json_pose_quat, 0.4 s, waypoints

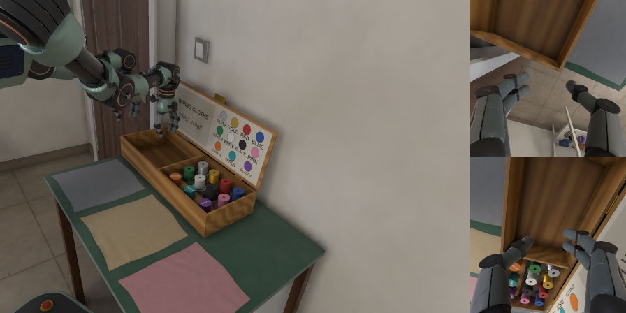R 620 -106 175, 0 0 -100, 100 0 0, 48, tips 0 -33 146, 12 32 147, -12 32 147. L 617 100 178, 0 0 -100, -100 0 0, 57, tips 0 38 145, 12 -37 147, -12 -37 147. Base. Camera -263 -801 736, 79 35 -50, 46 -88 13
{"right": {"position": [0.620, -0.106, 0.175], "rotation": [0.001, -0.708, -0.707, 0.002], "gripper": 0.048, "thumb": [0.000, -0.033, 0.146], "index": [0.012, 0.032, 0.147], "middle": [-0.012, 0.032, 0.147]}, "left": {"position": [0.617, 0.100, 0.178], "rotation": [0.000, 0.708, -0.706, -0.003], "gripper": 0.057, "thumb": [0.000, 0.038, 0.145], "index": [0.012, -0.037, 0.147], "middle": [-0.012, -0.037, 0.147]}, "base": [0.000, 0.000, 0.000]}

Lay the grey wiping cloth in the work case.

{"right": {"position": [0.616, -0.102, 0.178], "rotation": [-0.001, -0.708, -0.707, 0.001], "thumb": [0.000, -0.032, 0.146], "middle": [-0.012, 0.033, 0.147]}, "left": {"position": [0.613, 0.103, 0.179], "rotation": [0.001, 0.708, -0.706, 0.000], "thumb": [0.000, 0.038, 0.146]}, "base": [-0.051, 0.077, -0.111]}
